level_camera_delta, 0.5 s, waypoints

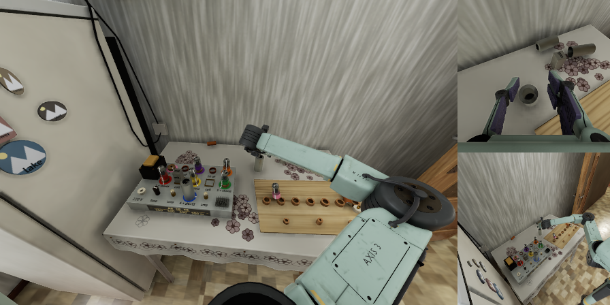R 166 439 577, 37 69 63, 85 2 -52, 53. Base. Head 20 38. Camera 565, 0 62 79, 100 0 0

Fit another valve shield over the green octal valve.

R524513505477534524500 B500500500
